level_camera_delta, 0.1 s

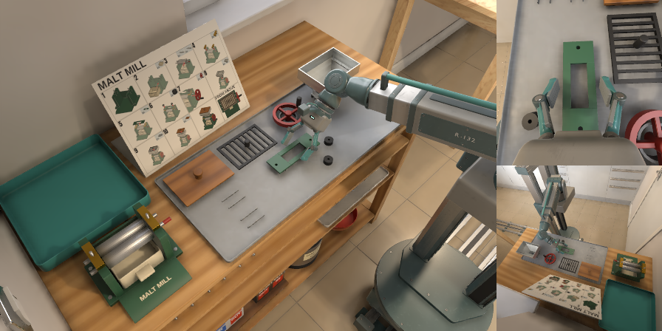R 129 940 776, -53 71 -47, -66 0 75, 70. Base. Camera 970, -1 79 61, 100 1 0

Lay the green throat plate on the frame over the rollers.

R500500500500500500460 B500500500
